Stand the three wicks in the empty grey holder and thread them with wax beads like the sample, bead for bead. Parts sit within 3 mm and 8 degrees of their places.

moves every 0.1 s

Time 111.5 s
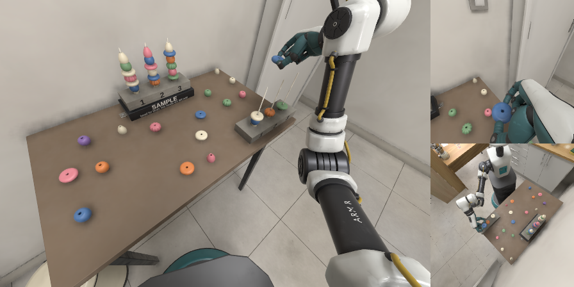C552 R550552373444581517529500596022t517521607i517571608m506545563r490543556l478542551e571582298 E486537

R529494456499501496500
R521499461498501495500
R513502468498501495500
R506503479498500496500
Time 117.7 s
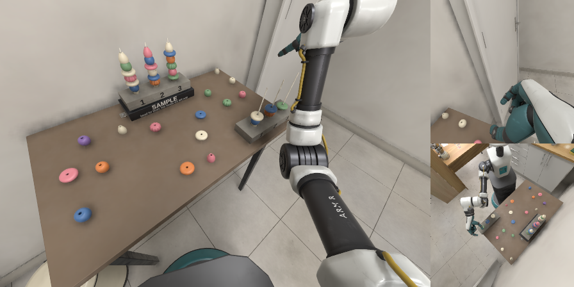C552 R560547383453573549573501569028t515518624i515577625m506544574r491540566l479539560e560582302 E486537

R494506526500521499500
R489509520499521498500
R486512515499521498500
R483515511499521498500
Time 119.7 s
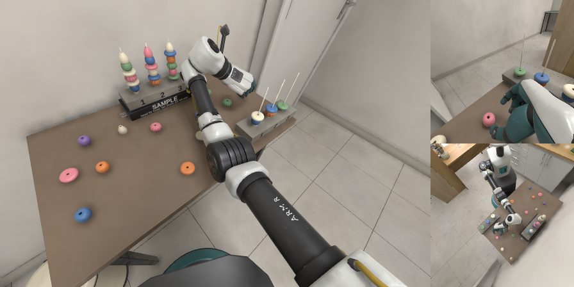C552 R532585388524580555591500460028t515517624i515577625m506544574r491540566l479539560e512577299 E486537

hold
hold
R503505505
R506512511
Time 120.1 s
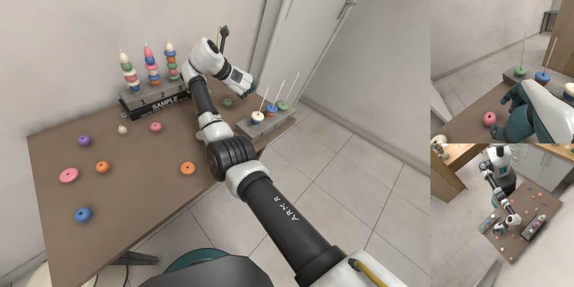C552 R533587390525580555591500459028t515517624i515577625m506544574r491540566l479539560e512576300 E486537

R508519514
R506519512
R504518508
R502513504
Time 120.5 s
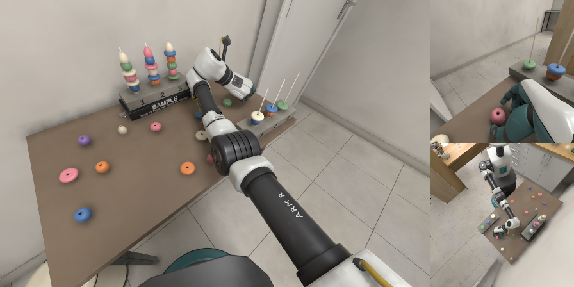C552 R536595394525580555591500459028t515517624i515577625m506544574r491540566l479539560e515573301 E486537

R501508501t500505499i500495499m500500499r500500499l500500499
R500503500t500503500i500497500m500500501r499500500l500500499
Rt500504500i500496500m500500499r500500499
Rt500499500i500501500m500500501r500500501l500500501
Rt500504500i500496500m500500499r500500499l500499500
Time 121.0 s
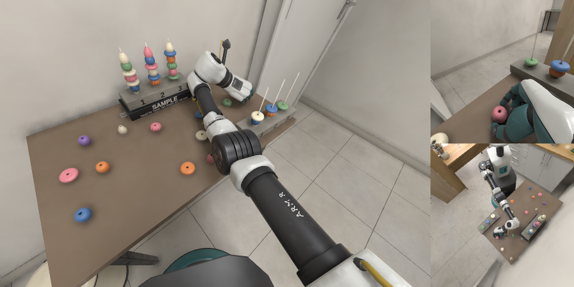C552 R536597395525580555591500459022t515521624i515573625m506544574r490540566l479539559e515573302 E486537

Rt500499500i500501500m500500501r500500501l500500501
hold
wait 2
R500498497
hold
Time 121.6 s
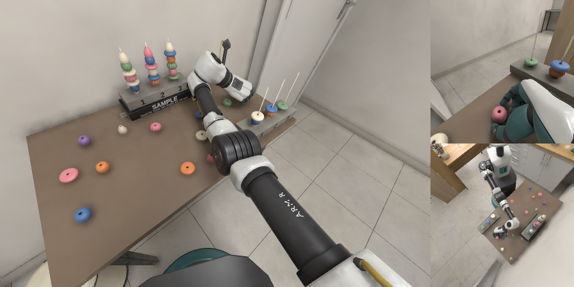C552 R536597395525580555591500459023t515520624i515574625m506544575r490540567l479539560e515573302 E486537

hold
hold
Rt500505500i500496500
hold
hold
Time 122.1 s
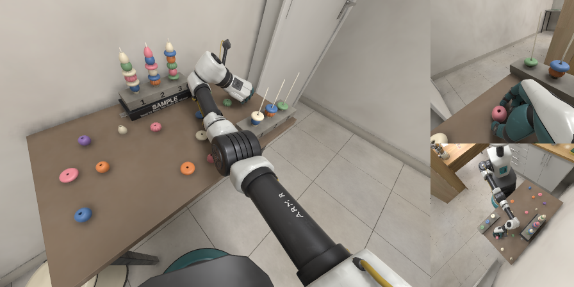C552 R536597395525580555591500459018t515524624i515571625m506544575r490540567l479539560e515574301 E486537

Rt500504500i500496500
Rt500504500
Ri500496500
Rt500502499i500498499m500500499r500500499l500500499
Rt500506498i500493498m500500497r500500497l500500498
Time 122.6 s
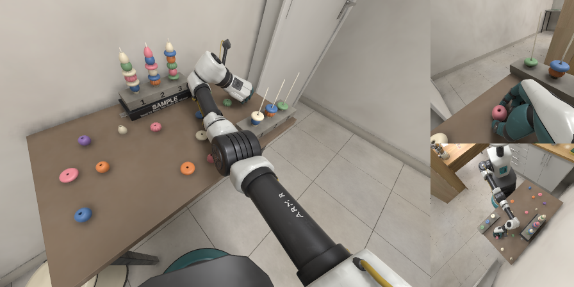C552 R536597395525580555591500459015t515526625i515569625m506544574r490540566l479539560e515574301 E486537

Rt500511497i501489497l501500497
Ri501490498m500500497r500500497
R500496498t501510498m500500497r500500497l501501497
R501489499500498500500m500500497
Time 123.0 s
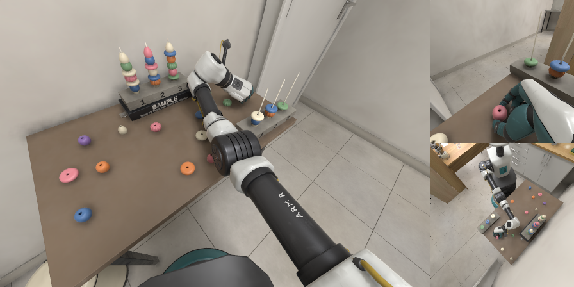C552 R536597395525580555591500459013t515527624i515568625m507544571r490540563l479539557e515574301 E486537

R504479501500494500500m500500497r500500497l500500498
R509469502500489501500m500500497r500500497l500500498
R513462503500485501500
R516459503499482500500m500500497r500501497l500501498
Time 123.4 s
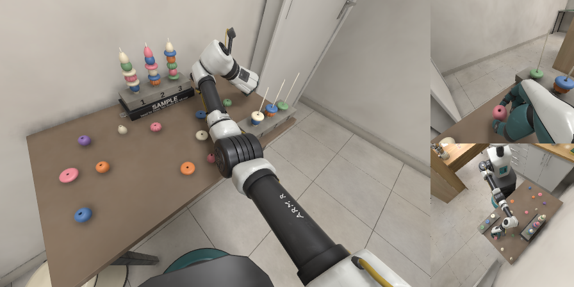C552 R539587396516580557596501472013t515527624i515568625m507544567r491540559l479540554e517576301 E486537

R517459503499481499500
R518459502500480499500m500500497l500501498
R520461500501480500500m500501498r499501498
R522463497501480500500
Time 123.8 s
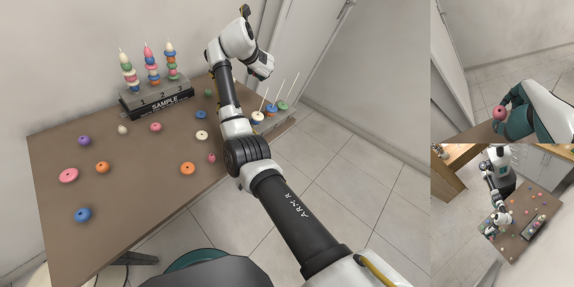C552 R545572397501581559600500498014t515527624i515568625m507544564r490541557l478541552e523578302 E486537

R523465495501480500500
R524468492501480500500
R525470489501480500500
R527473485502480500500
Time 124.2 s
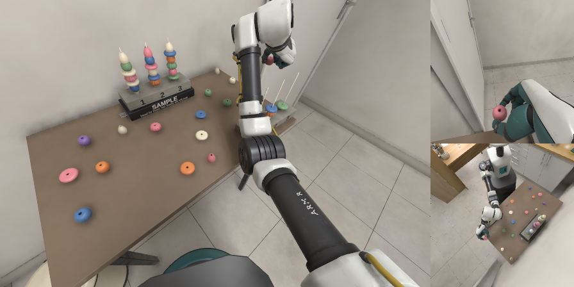C552 R554559395484580558597500525014t515527624i515568625m507545563r490542556l478541551e534579304 E486537

R527474482502480500500
R527478480502481501500
R526481479501481501500
R526485477501480501500
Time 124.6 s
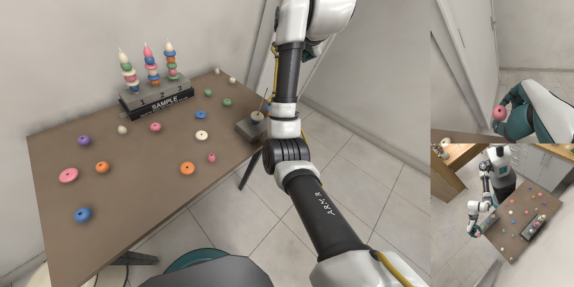C552 R563552389471578555588500547014t515527624i515568625m507545563r490542556l478541551e551580304 E486537

R524487476501480500500
R521491476500481500500
R517493476500482500500
R514495476499483500500
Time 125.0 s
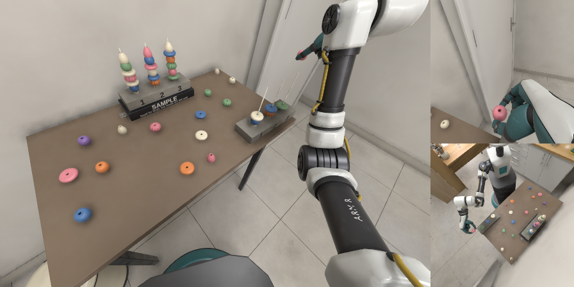C552 R573548378456578545571500571014t515527624i515568625m507545563r490542556l478541551e573581298 E486537

R512497476499483499500
R509499477499484499500
R505500478499486499500
R501500482499488500500
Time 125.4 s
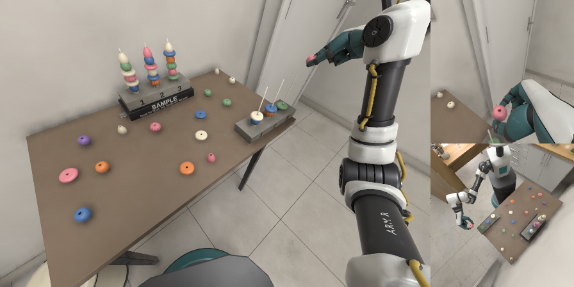C552 R576548370450579535556499583014t515527624i515568625m507545563r490542556l478541551e594578287 E486537

R499500487500491500500
R498500492500495500500
hold
R499498498500499500500
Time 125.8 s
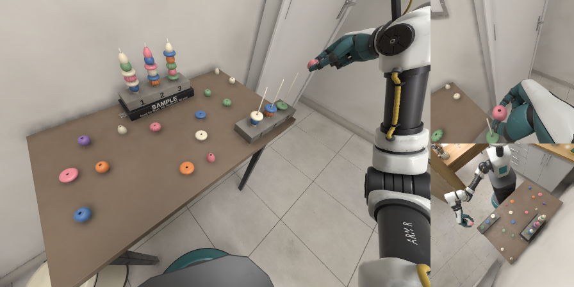C552 R576549365447580529547500588014t515527624i515568625m507545563r490542556l478541551e601575281 E486537

hold
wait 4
R499498499
hold
hold
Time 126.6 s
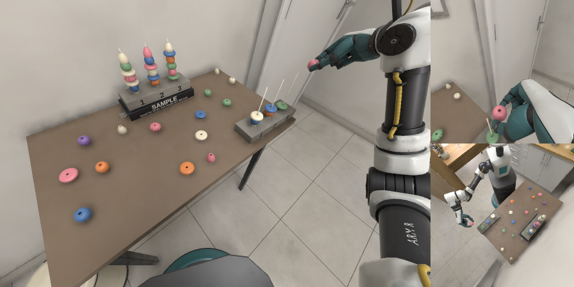C552 R576549365447580528547500588014t515527624i515568625m507545563r490542556l478541551e602575280 E486537

R491498501
R484499502
R479501503
R482503502
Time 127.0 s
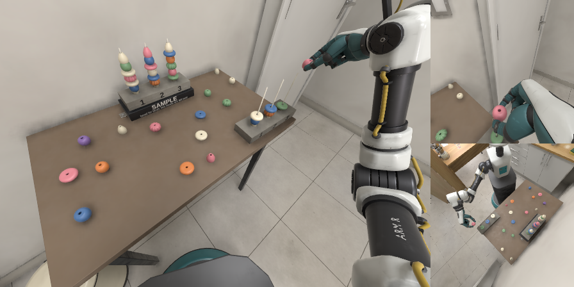C552 R571549366447580528547500588014t515527624i515568625m507545563r490542556l478541551e596578285 E486537

R489506501
R495508500
R498509499
R499511498
